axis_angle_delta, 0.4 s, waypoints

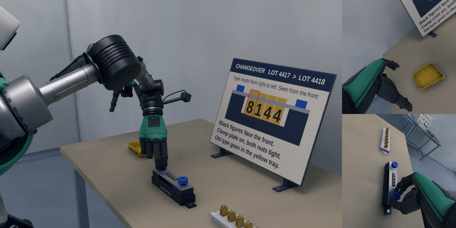R 496 -84 68, 1 1 -100, -43 -90 -1, 22, tips 16 28 125, 24 66 125, 6 63 126, -10 40 66, -22 39 60. L 541 251 158, 0 0 -100, -100 0 0, 96, tips 15 12 123, 23 -106 124, 6 -106 125, -10 -40 67, -21 -39 60. Base. Camera 12 -1054 511, 46 85 -27, 88 -48 -4

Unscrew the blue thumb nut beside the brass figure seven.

right position: 0.0 -0.1 -0.1; rotation: -0.01 0.00 1.00 32.0; gripper: 0.4; thumb: 0.1 2.2 -0.7; index: -0.2 -1.5 -0.4; middle: 0.0 -1.1 -0.6; ring: 0.0 0.0 -0.4; little: 0.2 0.0 -0.4
left thumb: 0.0 0.0 0.0; index: -0.1 0.0 0.0; middle: 0.0 0.0 0.0; ring: 0.0 0.0 0.0; little: 0.0 0.0 0.0
base: 0.0 0.0 0.0
